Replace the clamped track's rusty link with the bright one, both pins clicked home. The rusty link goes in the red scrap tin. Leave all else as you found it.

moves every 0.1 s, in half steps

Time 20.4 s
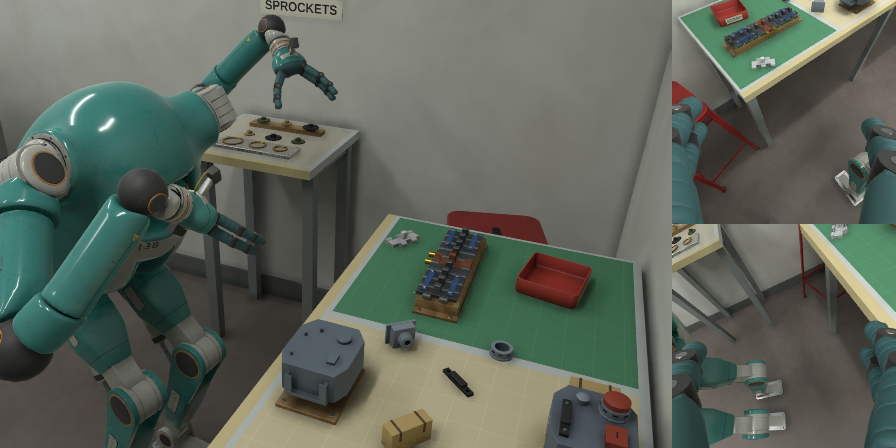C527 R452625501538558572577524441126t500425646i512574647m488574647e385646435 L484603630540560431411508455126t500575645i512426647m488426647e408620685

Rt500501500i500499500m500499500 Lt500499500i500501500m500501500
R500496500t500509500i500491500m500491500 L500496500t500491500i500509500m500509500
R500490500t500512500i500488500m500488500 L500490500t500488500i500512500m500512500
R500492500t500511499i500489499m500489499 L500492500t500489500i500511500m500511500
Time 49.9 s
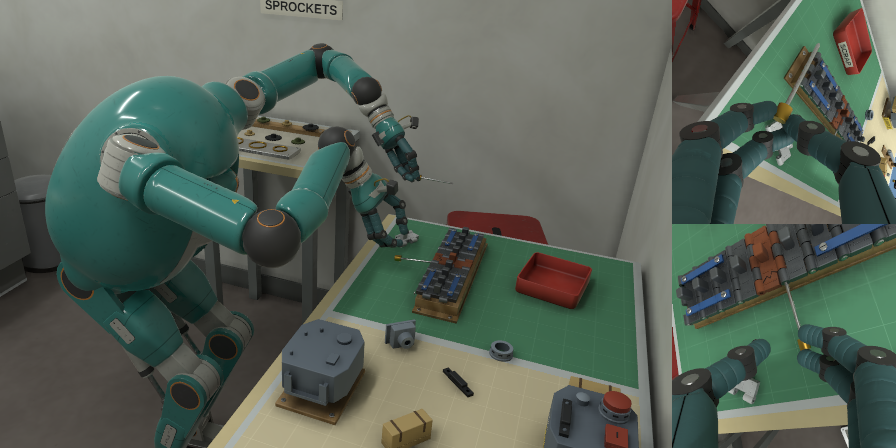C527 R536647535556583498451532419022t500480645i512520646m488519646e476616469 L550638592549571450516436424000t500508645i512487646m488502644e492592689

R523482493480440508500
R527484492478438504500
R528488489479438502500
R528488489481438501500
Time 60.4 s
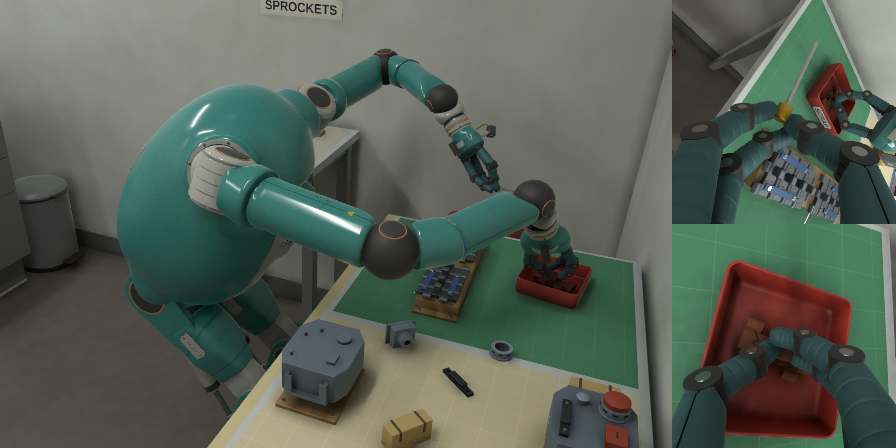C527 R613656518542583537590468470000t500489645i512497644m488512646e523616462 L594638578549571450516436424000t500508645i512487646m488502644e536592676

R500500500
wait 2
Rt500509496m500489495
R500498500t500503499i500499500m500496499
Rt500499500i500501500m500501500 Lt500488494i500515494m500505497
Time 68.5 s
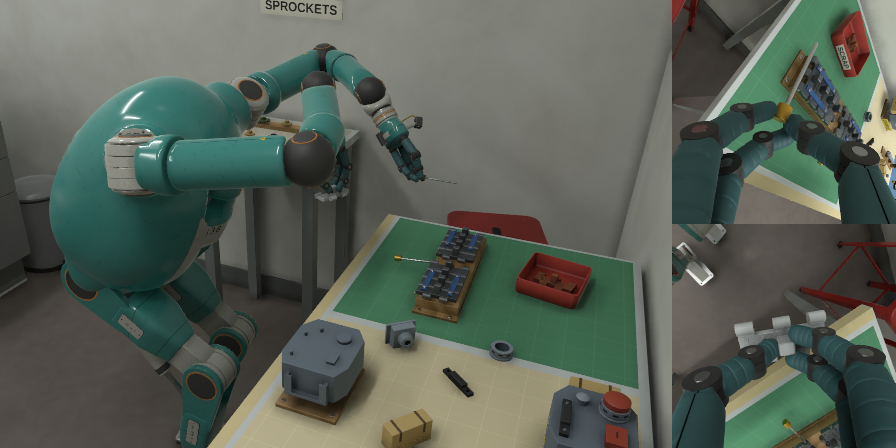C527 R499637576515598511578482559005t500488645i512512646m488508646e491592496 L551637592550571450515436424000t500508645i512487646m488502644e495592689

B490500500
hold
hold
hold
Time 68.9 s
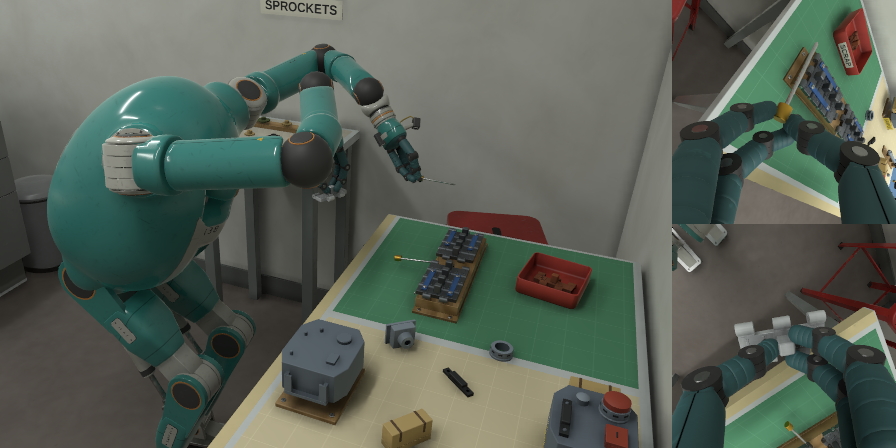C527 R500638576514598511579482559005t500488645i512512646m488508646e488592496 L551638592549571450516437424000t500508645i512487646m488502644e493592689

hold
hold
hold
R509500494500504500500
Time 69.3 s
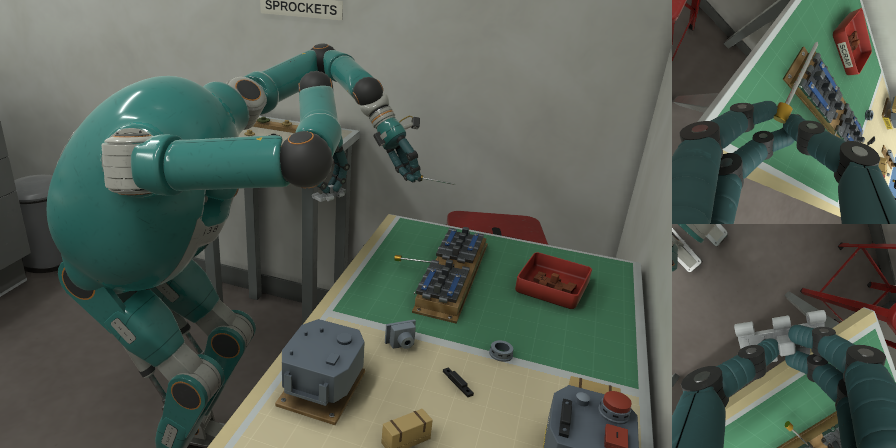C527 R499638576514598511579482559005t500488645i512512646m488508646e488592496 L551638592549571450516436424000t500508645i512487646m488502644e493592689

R516500487500508500500
R529500476501514502500
R545500467499520503500
R557500458498524501500
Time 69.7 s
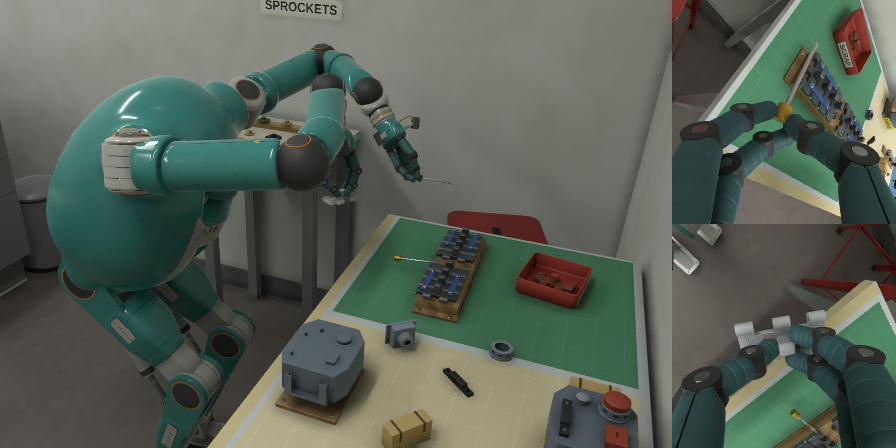C527 R507638570514599508586483549005t500488645i512512646m488508646e488592493 L551638592549571450516436424000t500508645i512487646m488502644e493592689

R563500453498528501500t500508497i500491497m500499500
R566500450500530500500
R564502451500530500500
R564502451498530501500
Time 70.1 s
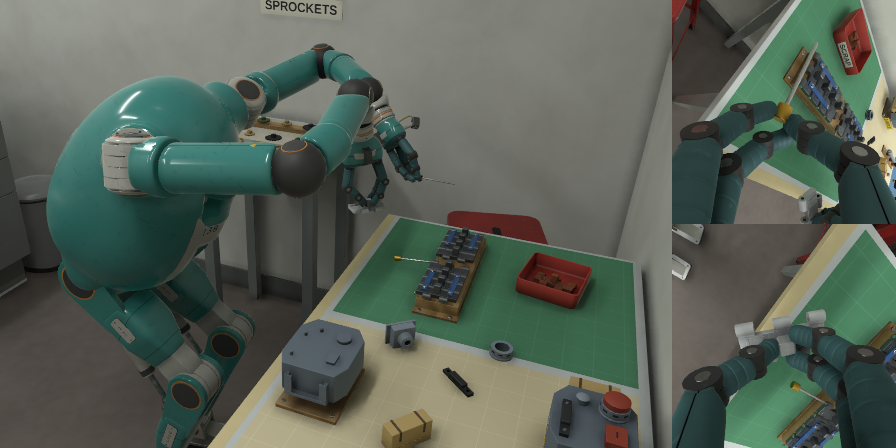C527 R520638560515599505594484531005t500489645i512512647m488509646e486593488 L551638592549571450516436424000t500508645i512487646m488502644e493592689

R564502451498530501500
R566502450500530500500t500507497i500493498m500495498
R566504450500530500500
R564504451499530498500
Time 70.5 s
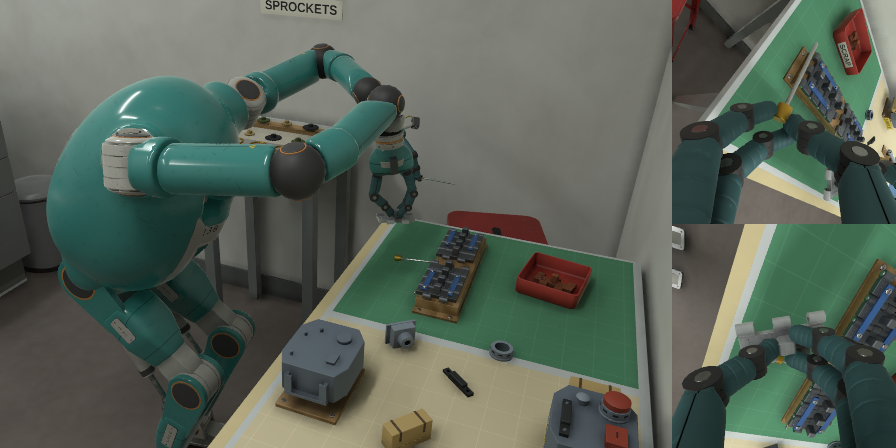C527 R534639549515599502599485509004t500489645i512512647m488508646e486593487 L551638592549571450516436424000t500508645i512487646m488502644e493592689

R563504451499530498500t500508497i500491497
R564506451499530498500
R565508453499530498500
R563512453499530498500
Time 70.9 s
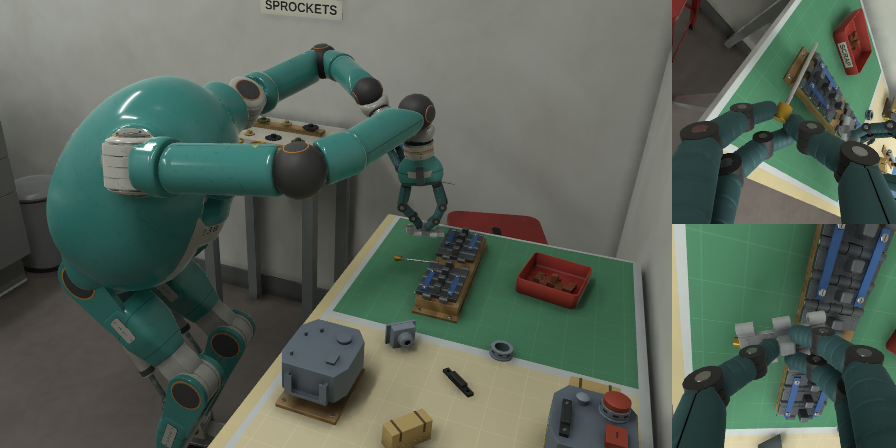C527 R550641537515599498597485483004t500489645i512512647m488508646e486594489 L551638592549571450516436424000t500508645i512487646m488502644e493592689

R560516455499528496500
R553518460499526496500
R543520468499522498500
R532516477499516498500
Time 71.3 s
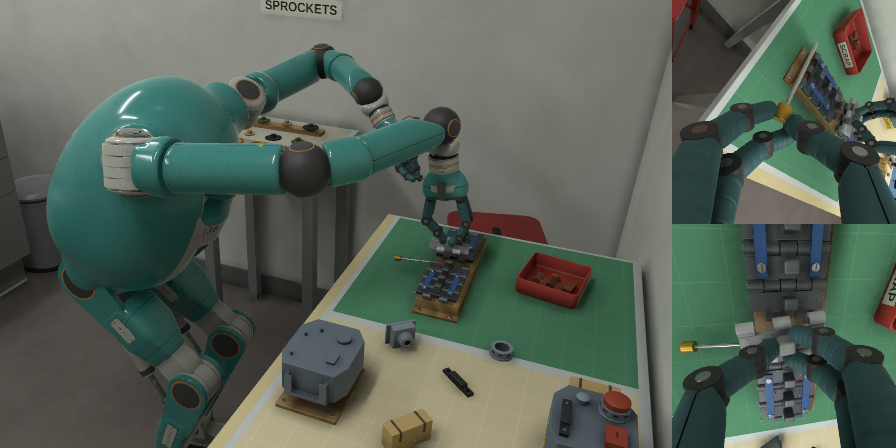C527 R561645529515599494592484465004t500489645i512512647m488508646e488596494 L551638592549571450516436424000t500508645i512487646m488502644e493592689

R518510486499510498500
R507504495
R502502499
R500500500
hold
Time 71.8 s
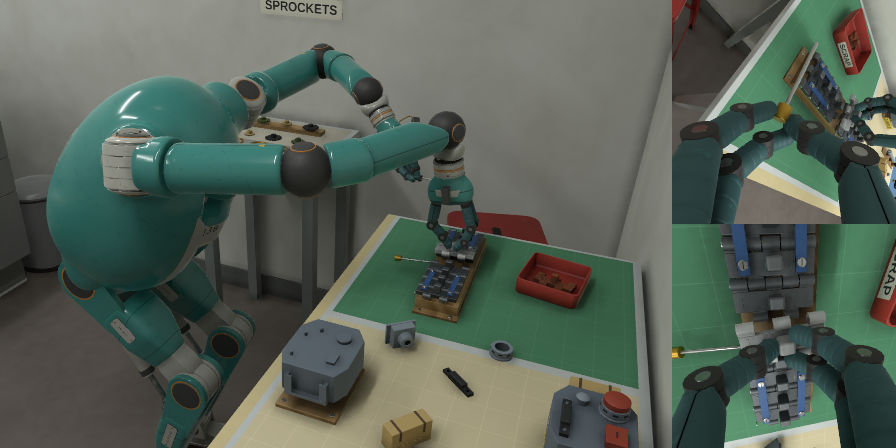C527 R563646527516599494591483462004t500489645i512512647m488507646e489596496 L551638592549571450516436424000t500508645i512487646m488502644e493592689

hold
R498502501500502500500
R498504501
R498508501500504500500
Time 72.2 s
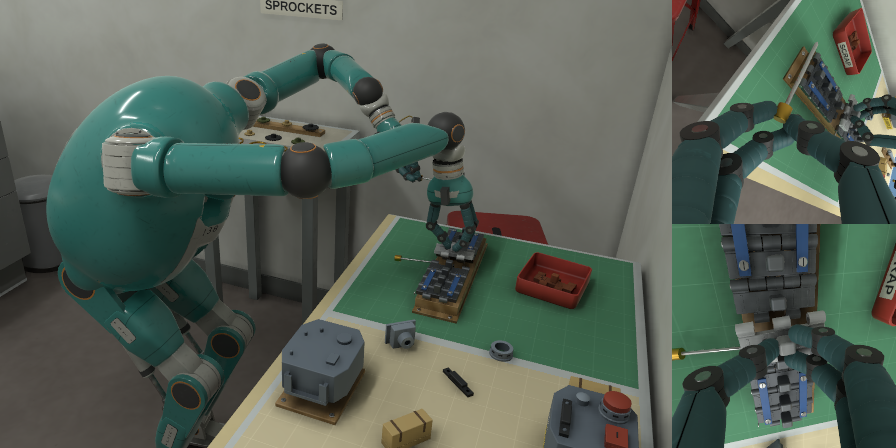C527 R563646527516599493591483461004t500489645i512512647m488507646e489597495 L551638592549571450516436424000t500508645i512487646m488502644e493592689

R498510501500508500500
R499514503
R499516503500504500500
R498514501
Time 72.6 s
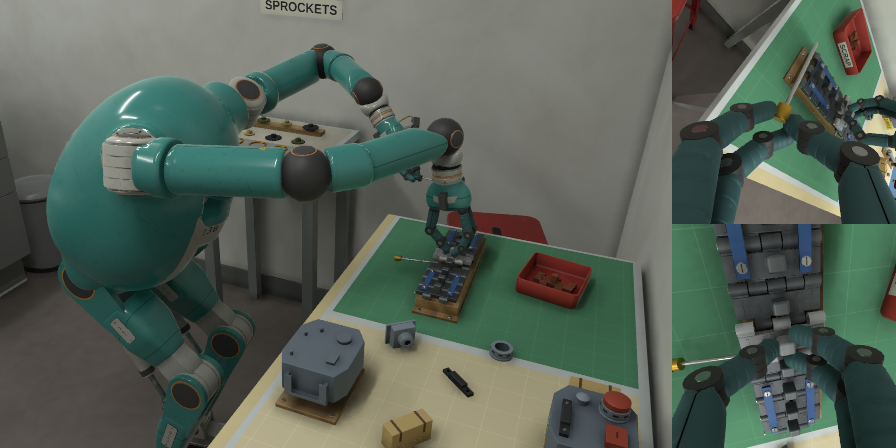C527 R562649528515599493589483458004t500489645i512512647m488507646e489598496 L551638592549571450516436424000t500508645i512487646m488502644e493592689

R500512500
R500510500
R500510500
R500506500
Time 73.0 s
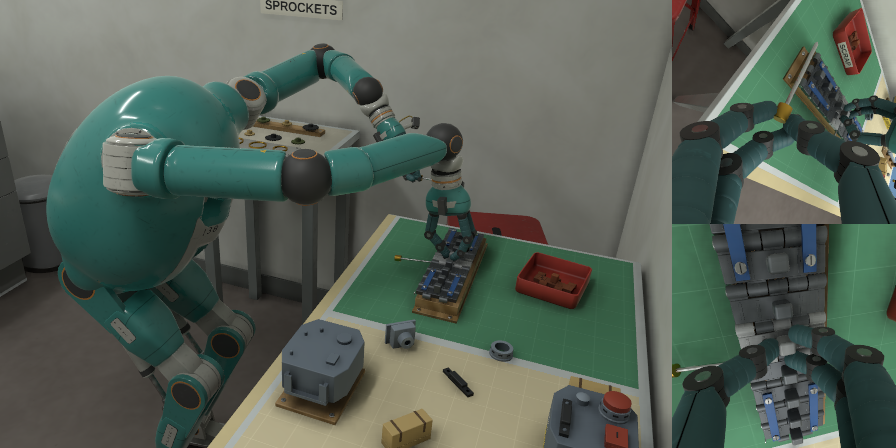C527 R562652528515599493589483457004t500489645i512512647m488507646e489600495 L551638592549571450516436424000t500508645i512487646m488502644e493592689

R500504500
hold
hold
R500500500i500492497m500496498
Rt500504498i500496498m500500499
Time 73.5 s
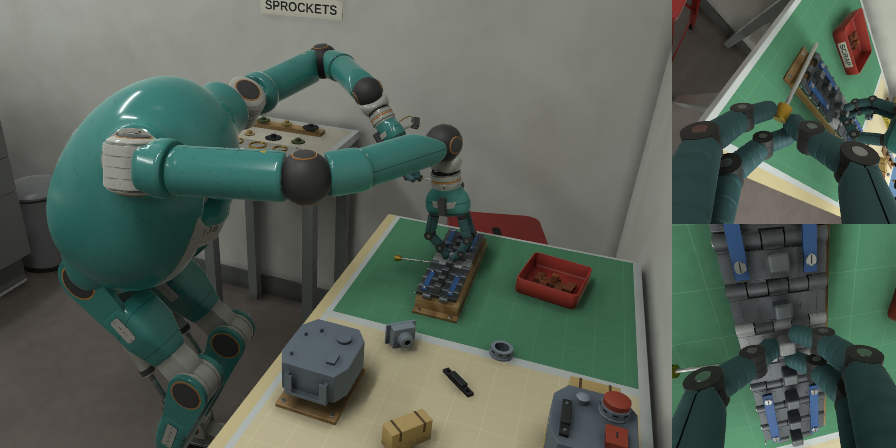C527 R562652528516599493589483457004t500489645i512512647m488507646e489600495 L551638592549571450516436424000t500508645i512487646m488502644e493592689

Rt500497499i500502499m500506500
R500498500t500492500i500506499m500511501
R500494500t500491501i500506500m500511501
R500490500i500506500m500511501
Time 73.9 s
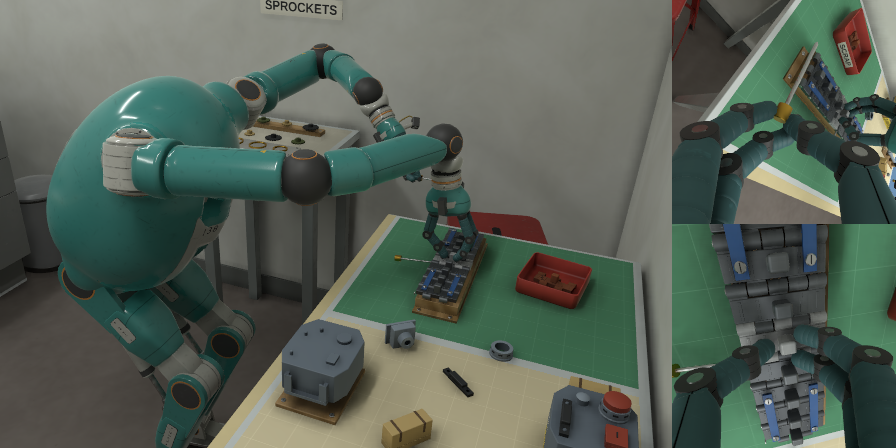C527 R562652528515599493589483457017t500482645i512517646m488516646e489600495 L551638592549571450516436424000t500508645i512487646m488502644e493592689

R500484500500502500500t500497500i500503500
R498476501499506498500i500501500m500501500
R493472503500514496500
R486472503503526492500i500499500m500498500
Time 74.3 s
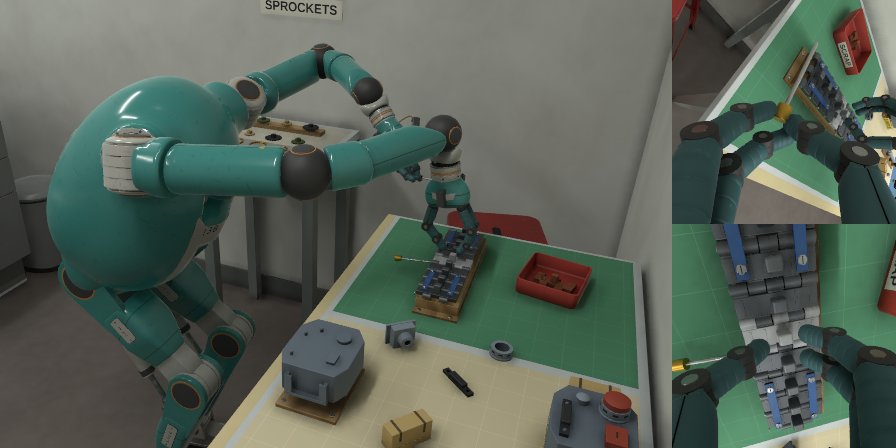C527 R562647528517598492586481453023t500479645i512520646m488520646e488597494 L551638592549571450516436424000t500508645i512487646m488502644e493592689

R479478506506538489500
R471482509507548486500
R468490511509554484500
R464494512509556484500
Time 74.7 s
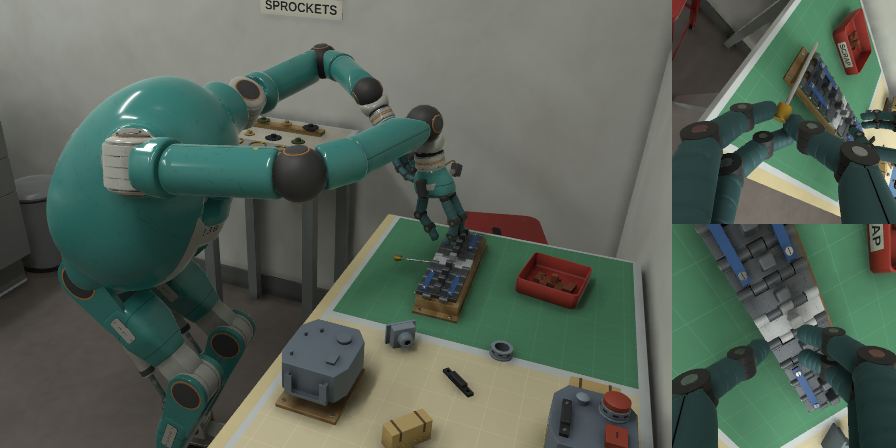C527 R556643530524597490563476426023t500479645i512519646m488519646e486595487 L551638592549571450516436424000t500508645i512487646m488502644e493592689

R463498515510556483500
R465498514512556482500
R462500513514556481500
R461502511516556481500
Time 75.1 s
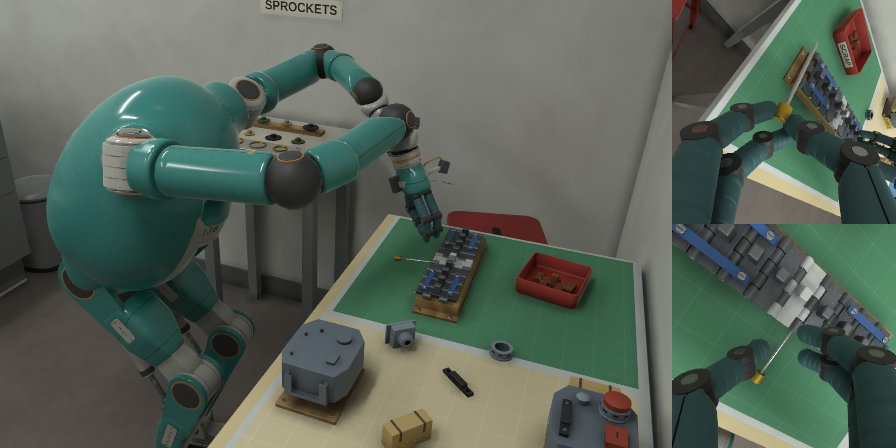C527 R548643533532594486523478405023t500479645i512519646m488519646e484596482 L551638592549571450516436424000t500508645i512487646m488502644e493592689

R462504513518554480500
R462506513518554480500
R462508513518554480500
R464508512520554479500
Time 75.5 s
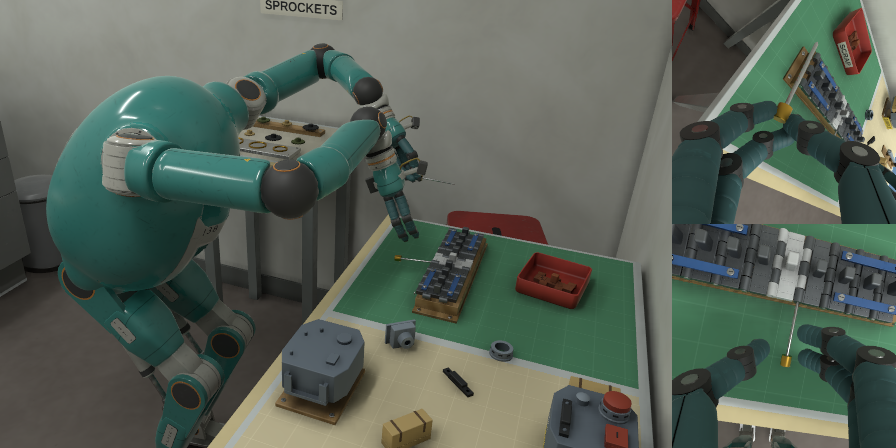C527 R540644535541590483480491403023t500479645i512519646m488519646e483599479 L551638592549571450516436424000t500508645i512487646m488502644e493592689

R464508512522552479500
R464512512522550479500
R468516511523550478500
R471518509523550478500e501512504
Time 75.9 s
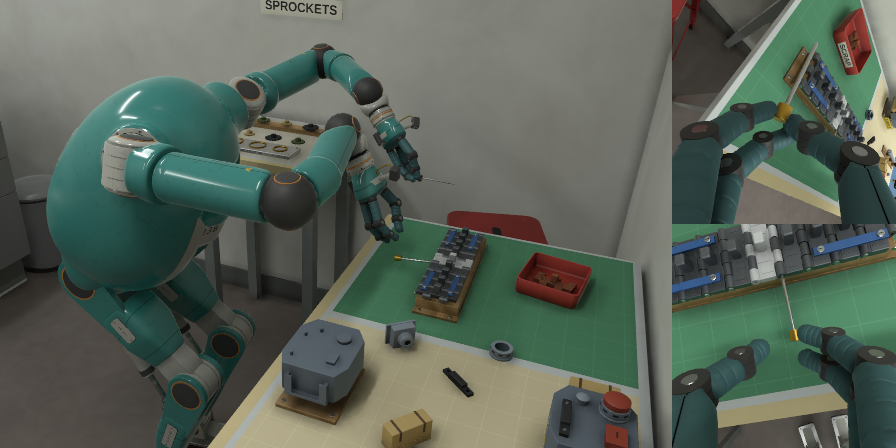C527 R533646537548586480448509415023t500479645i512519646m488519646e483604478 L551638592549571450516436424000t500508645i512487646m488502644e493592689

R477522507522544480500e501500504
R483520507519538482500e502506506
R491516504515526488500e501508504
R494510502510516492500e501500502
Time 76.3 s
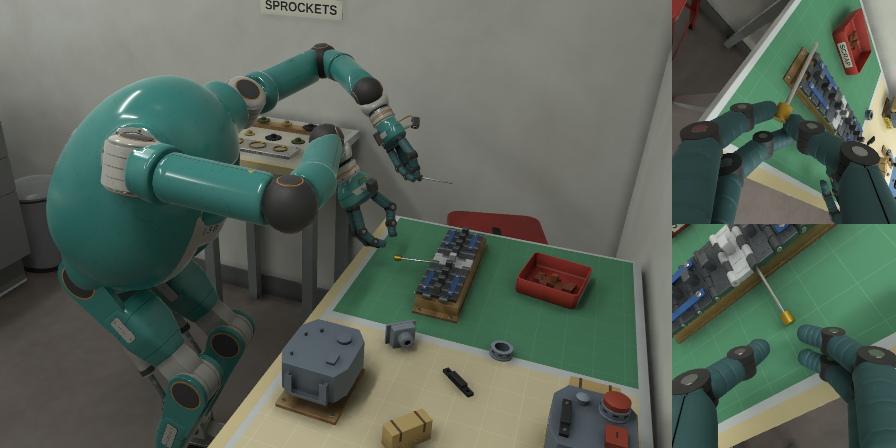C527 R528650539554581477427531439023t500479645i512519646m488519646e483605479 L551638592549571450516436424000t500508645i512487646m488503644e493592689

R497506499505508496500
hold
hold
hold
hold
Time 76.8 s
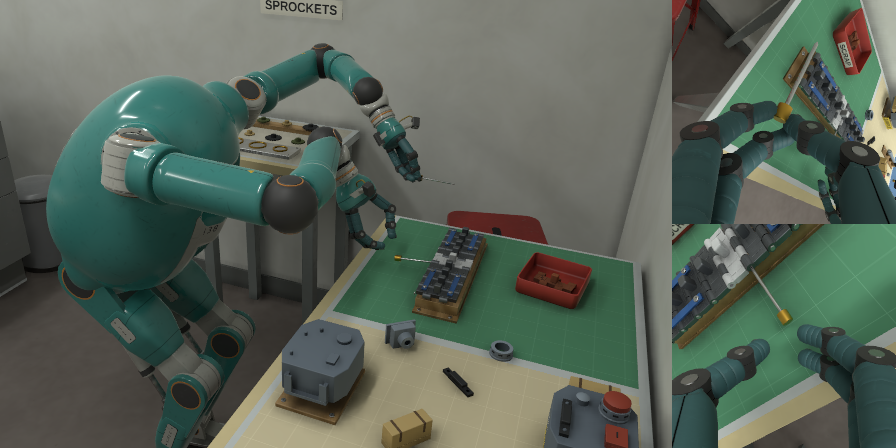C527 R528651539555580477426534442023t500479645i512519646m488519646e483605479 L551638592549571450516436424000t500508645i512487646m488502644e493592689

R504504499t500502500i500498500m500498500
R505510496499500496500
R508518493495500493500
R512524491494498491500t500502500i500498500m500498500
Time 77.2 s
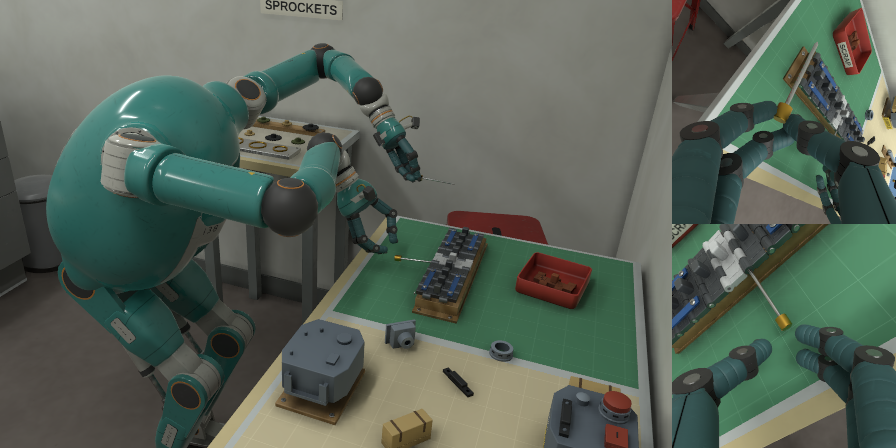C527 R530654538557578475427535441019t500481645i512517646m488517646e483606479 L551638592549571450516436424000t500508645i512487646m488502644e493592689

R516526491497498493500t500499500i500501500m500501500
R516526491497498493500t500500501i500501500m500500501
R512518493i500501500
R509512496499500498500
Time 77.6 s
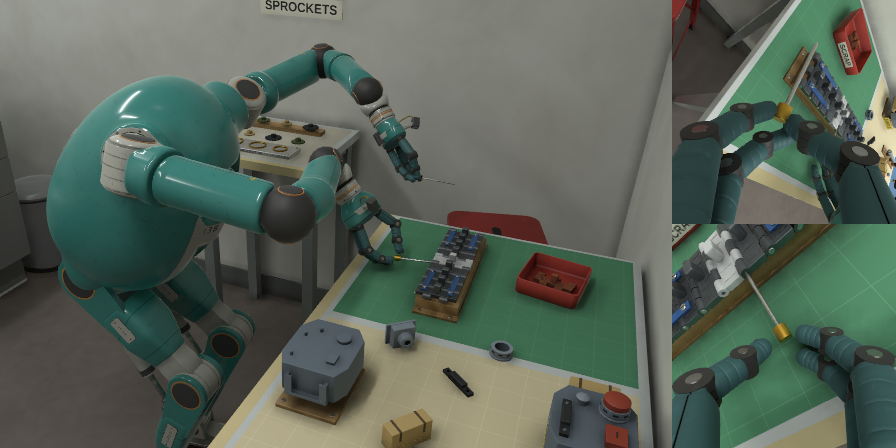C527 R533658536561575475429537440019t500481646i512518646m488518647e482609478 L551638592549571450516436424000t500508645i512487646m488502644e493592689

R506508498m500500499
R502506499m500500499
R502502499
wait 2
Rt500505499i500496500m500497500
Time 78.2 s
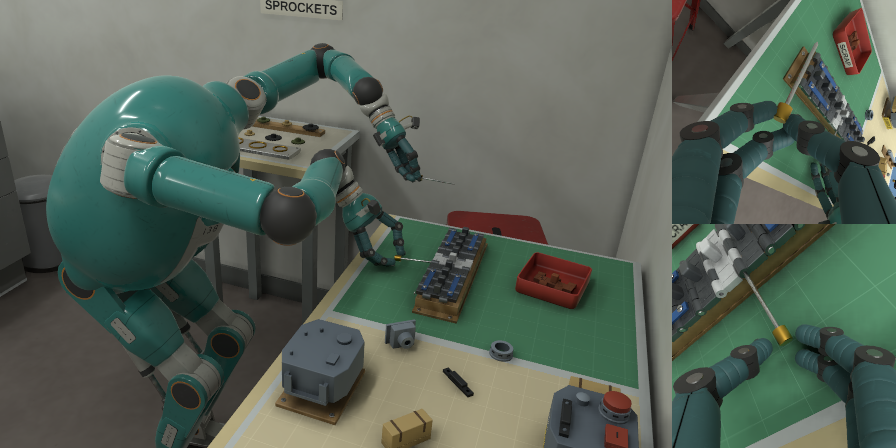C527 R533660536561575475429537440019t500482646i512518646m488517646e482610478 L551638592549571450516436424000t500508645i512487646m488502644e493592689

R502502499501500497500t500506499i500495500
Rt500506499m500496500
Rt500505500i500495500m500496500
Rt500504500i500495500m500496500
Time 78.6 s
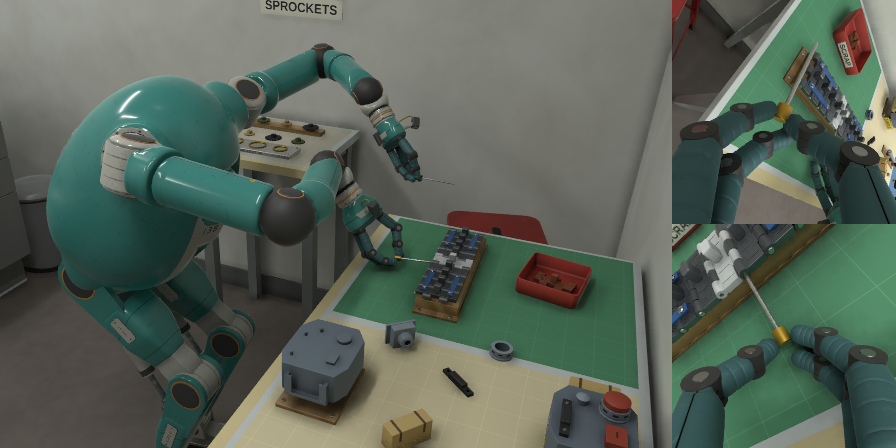C527 R534660536562575475430538440008t500488645i512513647m488513646e482610478 L551638592549571450516436424000t500508645i512487646m488503644e493592689

Rt500499500i500500499m500496500
Rm500496501
Rm500496501
Rm500495500
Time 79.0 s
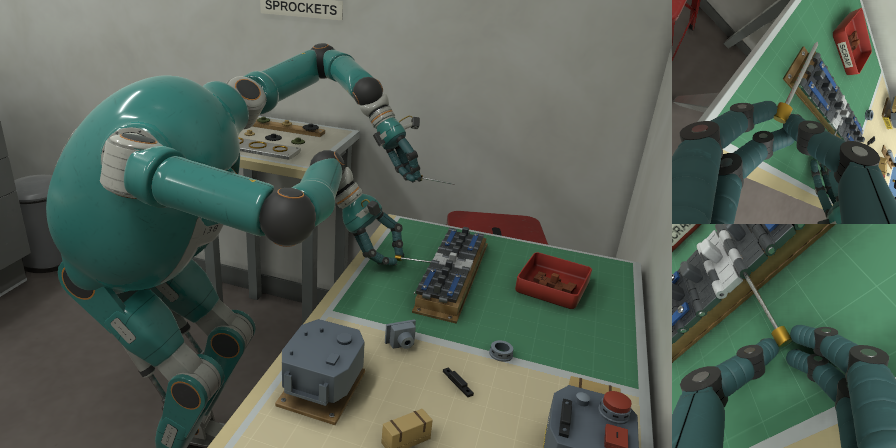C527 R534660536562575475430538440007t500487645i512514646m488509647e482610478 L551638592549571450516436424000t500508645i512487646m488502644e493592689

Rt500506498i500496499m500496498
R500498500501500502500t500518492i500487495m500488493
R500496500501500504500t500527485i500479491m500481489
R502494499502502506500t500527483i500475488m500482489
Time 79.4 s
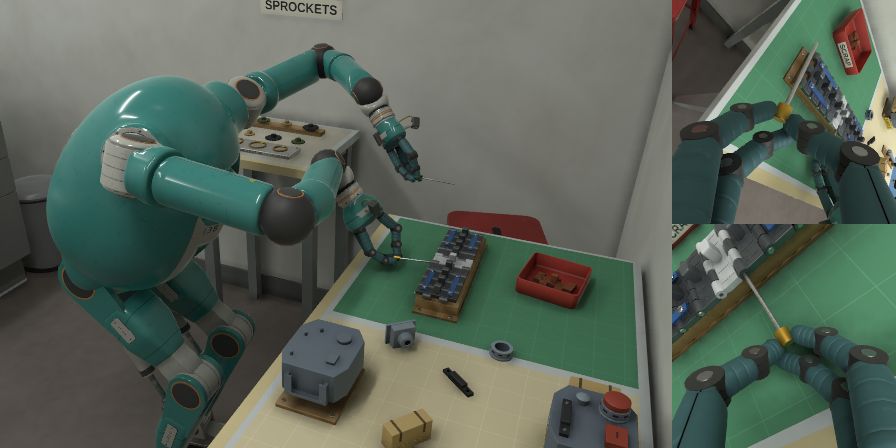C527 R534660536561576475429538440000t500492644i512514646m488499642e482610478 L551638592549571450516436424000t500508645i512487646m488502644e493592689

R503492501504502509500t500525485i500474487m500485492
R503492501504500509500t500524485i500473486
R506492500504500509500
R514494497
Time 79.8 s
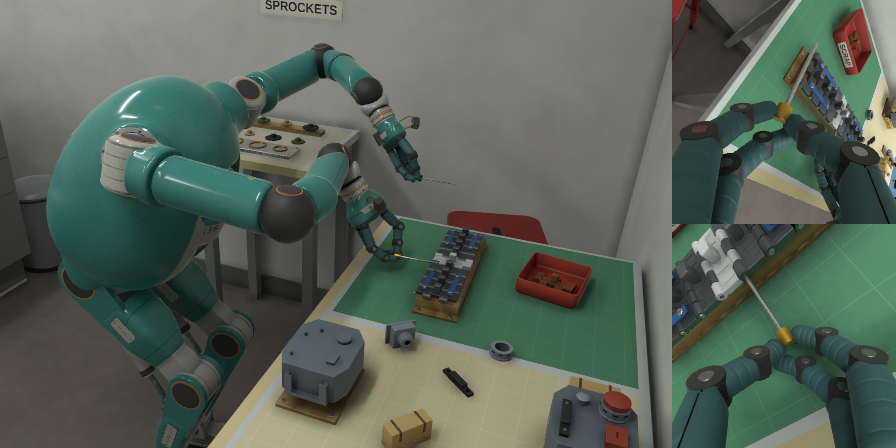C527 R534658536555580477426534442000t500493643i512514646m488497642e482608478 L551638592549571450516436424000t500508645i512487646m488502644e493592689

R517498493501500504500
R516500491
R515500494500500500500
R515500494
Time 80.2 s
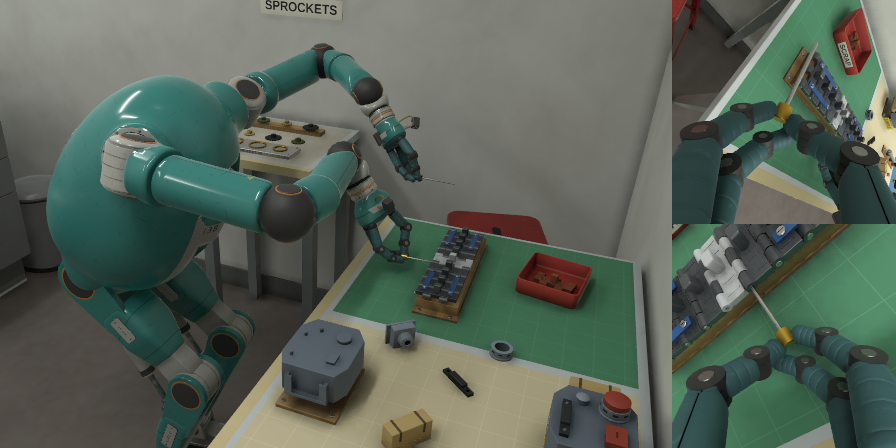C527 R538658534554581477425533443000t500493643i512514646m488497642e482608477 L551638592549571450516436424000t500508645i512487646m488502644e493592689

R513500495
R513500495
R515500494
R516500491
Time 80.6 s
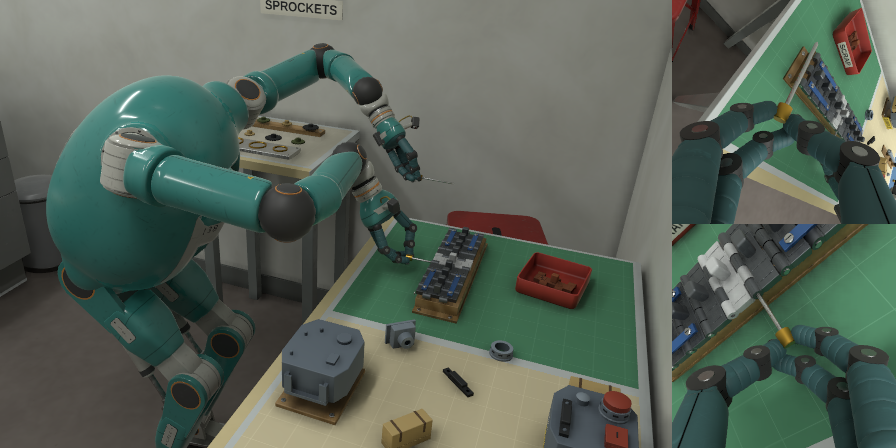C527 R540658533554581477425533443000t500493643i512514646m488497642e482608477 L550638592549571450516436424000t500508645i512487646m488503644e493592689

R514500492
R516500491t500523486i500472486
R520500490
R520500490
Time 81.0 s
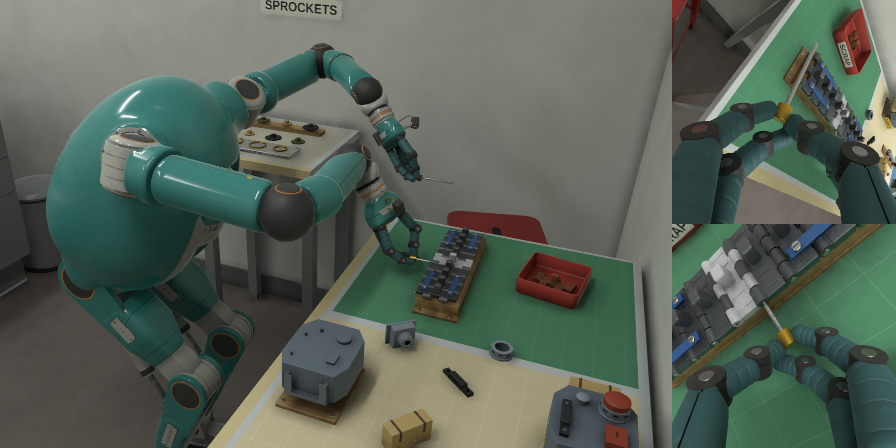C527 R543658533554581477425533443000t500494643i512514646m488497642e482608477 L550638592549571450516436424000t500508645i512487646m488503644e493592689

R517500489
R515500490
R515500490
R519500488
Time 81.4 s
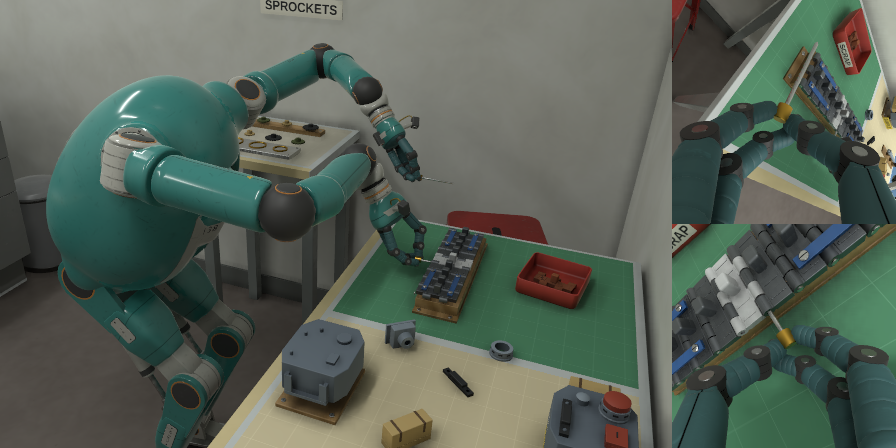C527 R545658532554581478425533443000t500494643i512514646m488497642e482608477 L550638592549571450516436424000t500508645i512487646m488503644e493592689

R519500488
R519500488t500522487i500471485
R519502488
R519502488
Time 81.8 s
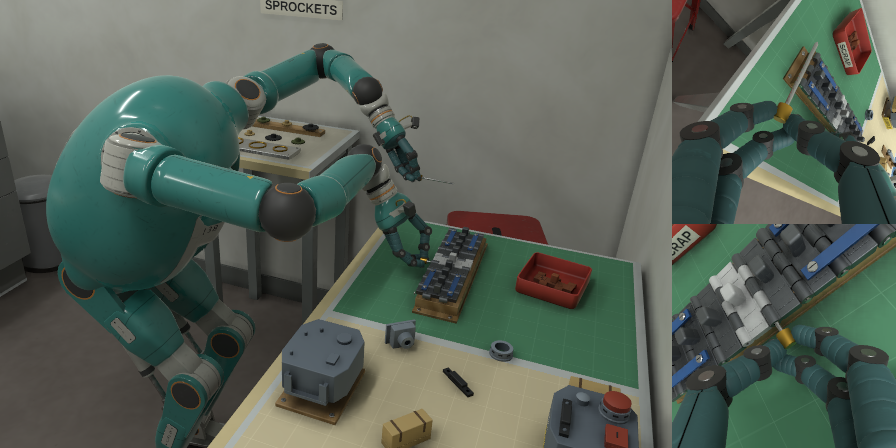C527 R548658530554581478425533443000t500493643i512514646m488497642e482608478 L550638592549571450516436424000t500508645i512487646m488502644e493592689

R519502488
R517500489
R515500490
R513502490
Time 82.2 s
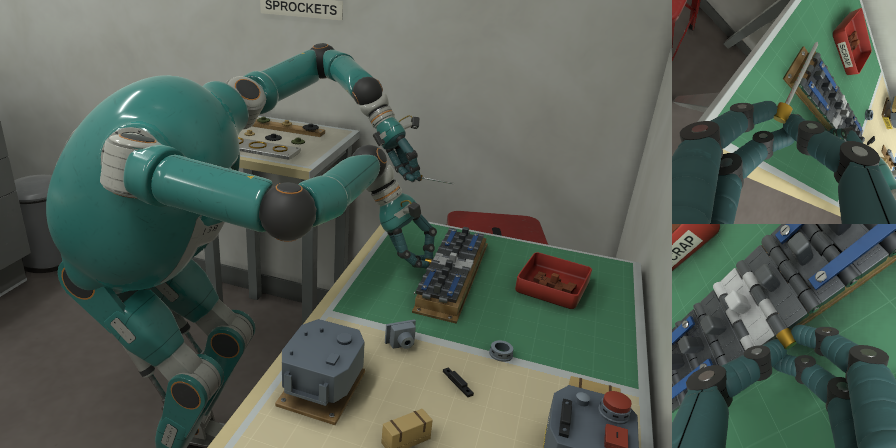C527 R550658530553582478425533442000t500494643i512514646m488497642e482608478 L550638592549571450516436424000t500508645i512487646m488503644e493592689

hold
R513502490
hold
Rt500521488i500470484
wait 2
R511500489
hold
R508502493
R504500494
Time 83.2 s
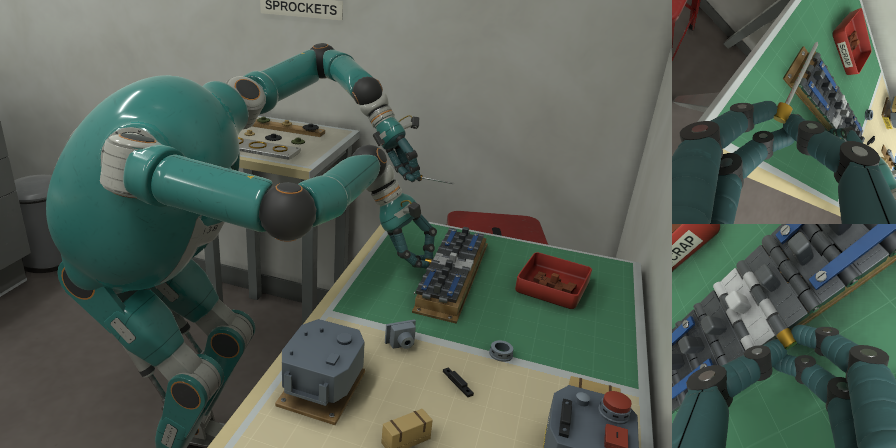C527 R550658530554581478425533443000t500494643i512514646m488497642e482608478 L550638592549571450516436424000t500508645i512487646m488502644e493592689

R500500496
R499500496
R497502497
hold
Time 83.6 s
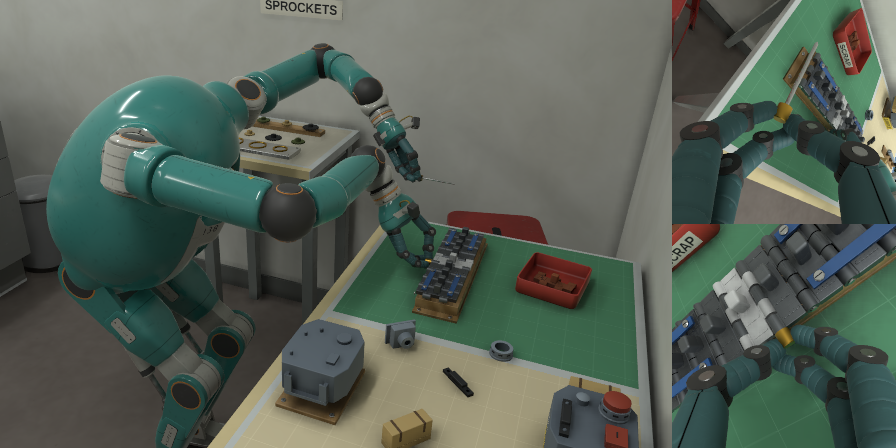C527 R550658530554581477425534443000t500493644i512513646m488496642e482608478 L551638592549571450516436424000t500508645i512487646m488502644e493592689

R497500497
Ri500470483
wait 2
Rt500512494i500484493m500494496
R497498499t500501500i500499500m500499500
R496498500t500499500i500501500m500501500
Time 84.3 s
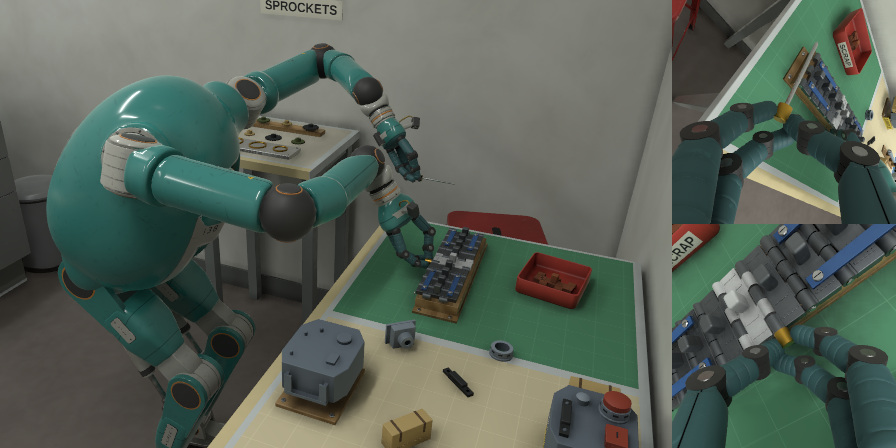C527 R549658530554581477425534443000t500491644i512513646m488497642e482608477 L551638592549571450516436424000t500508645i512487646m488502644e493592689

R494496500t500498500i500503500m500503500
R488492503t500497499i500503499m500504499
R482486503t500493500i500508500m500514502 L499500498
R474476500504500499500t500483500i500516500m500523503 L498502494
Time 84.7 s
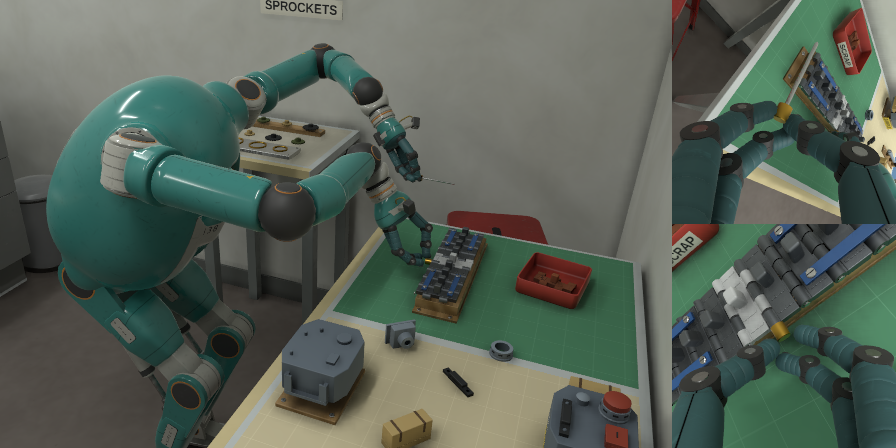C527 R547656530554581477425534443006t500487644i512518646m488502642e482607477 L551638592549571450516436424000t500508645i512487646m488502644e493592689

R467468492507500495500t500476501i500522501m500531504e487480473 L495506487
R463462478510500494500t500473501i500526500m500532503 L490510476
R460458464512500493500t500473500i500528500m500533501 L486514465500502500500
R459458450516500491500t500481500i500518499m500523500 L482516455
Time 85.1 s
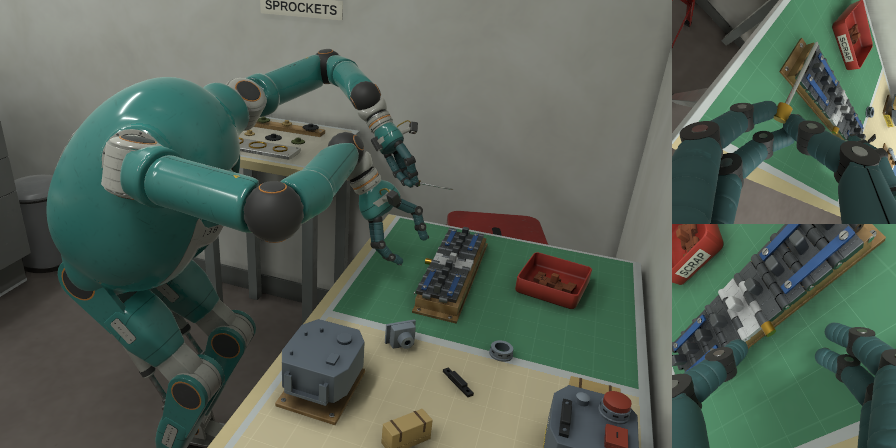C527 R539647526558580483427541445069t500456646i512546647m488539647e476603467 L549640587549571450515436424000t500508645i512487646m488502644e497596687

R459464441517500493500i500507500 L477522449
R464470441515500494500m500506500 L477522447499502498500
R470480447513500495500i500499500 L477522447
R481488462509500496500 L477522449500502500500e537532453
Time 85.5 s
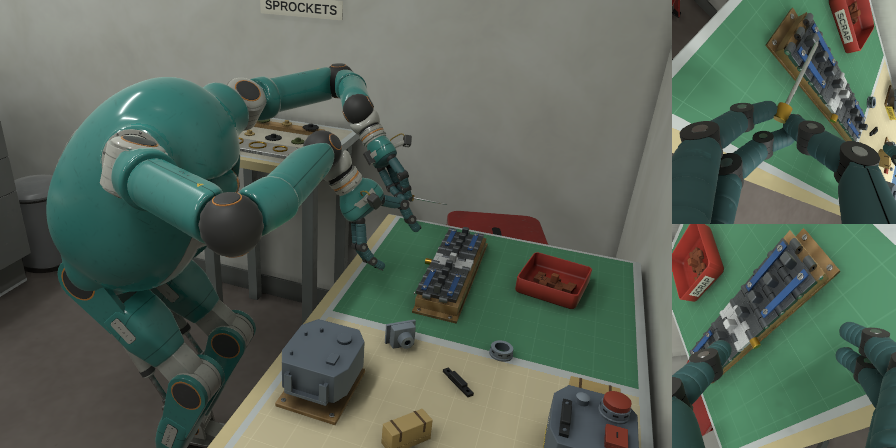C527 R531641514562578492430551451090t500446646i512553647m488553647e462601451 L544645575549571449514436424000t500508645i512487646m488502644e506604679

R489494477506500498500 L479522446e537530451
R496498489 L479522448500502500500
L477522449
L479520448499502498500
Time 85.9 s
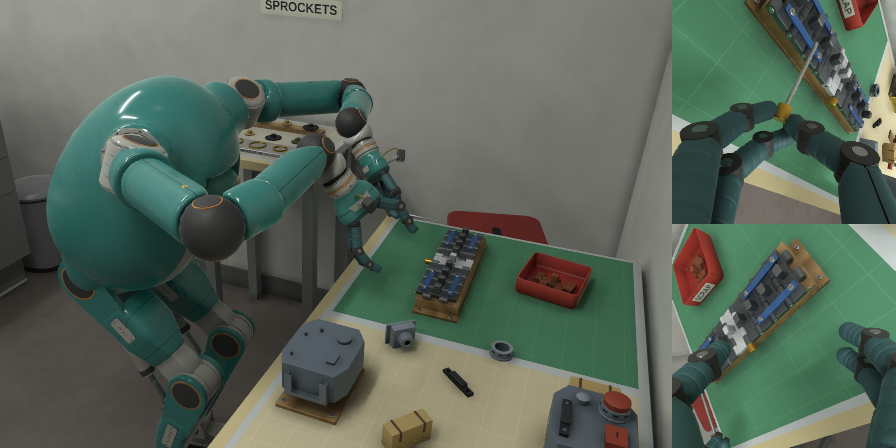C527 R529640510563577494430553452090t500446646i512553647m488553647e457600448 L539649563548571448513436424000t500508645i512487646m488502644e513612668

L479524446
L481526447500502500500
L485526450
L487524456
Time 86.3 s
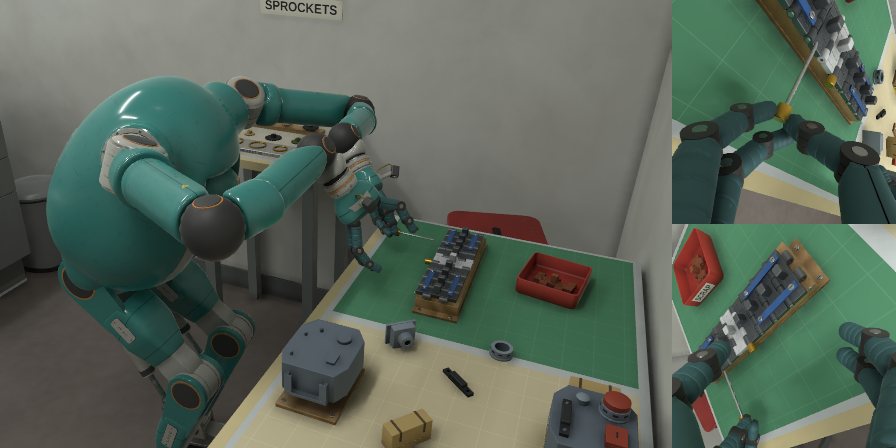C527 R529640510563577494430553452090t500446646i512553647m488553647e457600448 L535655551548571448511436424000t500508645i512487646m488503644e518620655

L490522463500502500500e509520464
L494516474e506510476
L496510484e503508486
L497504493e502504493
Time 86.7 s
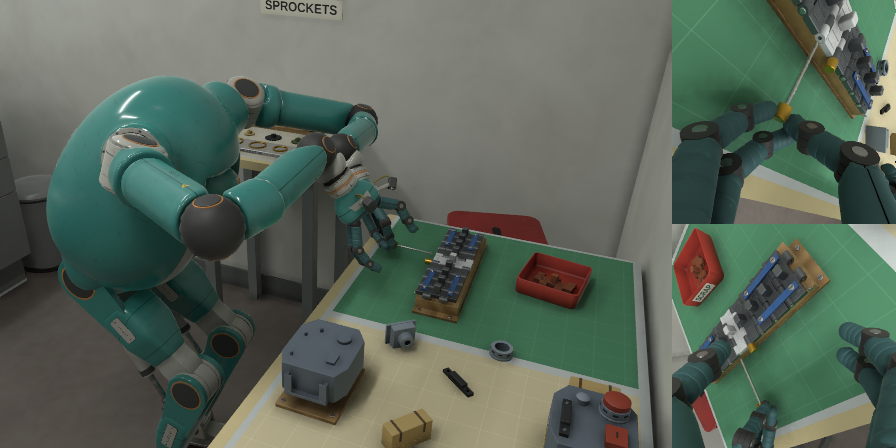C527 R529640510563577494430553452090t500446646i512553647m488553647e457600448 L533659545547571447510436424000t500508645i512487646m488503644e519623649

L499502498
hold
hold
L500500500499500498500
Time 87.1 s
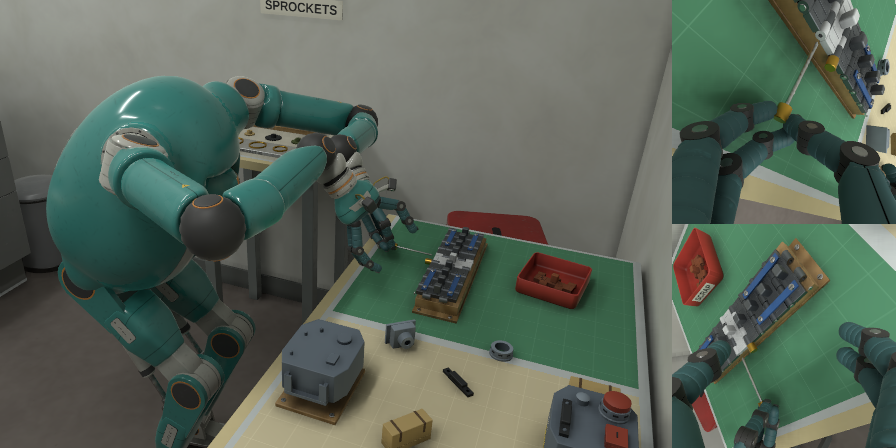C527 R529640511563577494430553452090t500446646i512553647m488553647e457600448 L533659545547571447510436424000t500508645i512487646m488503644e519623648

L502500499
L506502498499498498500
L507502495
L507502495497498499500
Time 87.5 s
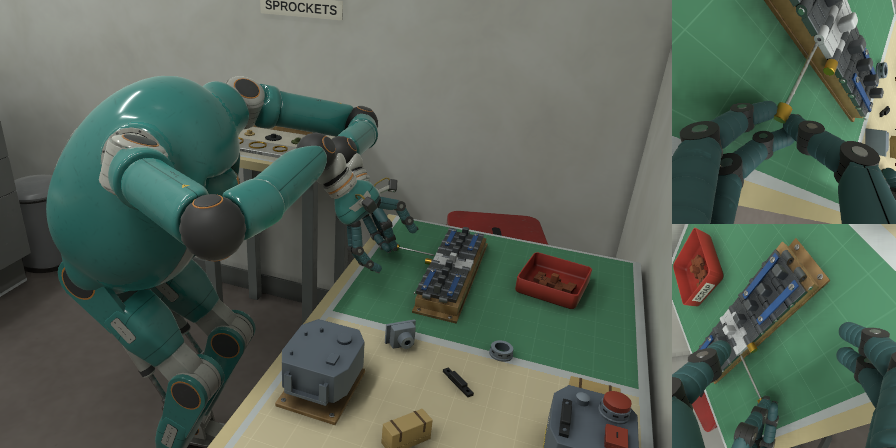C527 R529640510563577494430553452090t500446646i512553647m488553647e457600448 L534659544549570447510435424000t500508645i512487646m488503644e519624648

L509500494
L509500496
L507498497
L506498498
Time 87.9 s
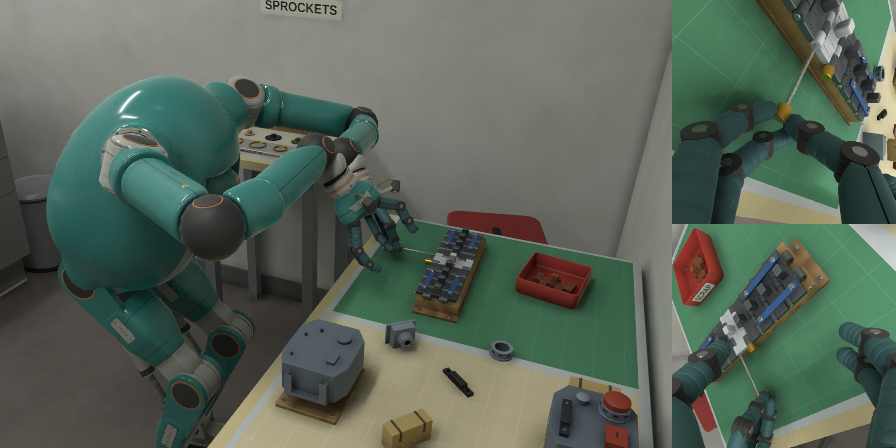C527 R529640510563577494430553452090t500446646i512553647m488553647e457600448 L536659543549569447511435425000t500508645i512487646m488503644e519624648

L504500499
hold
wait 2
L502500499
L504500499
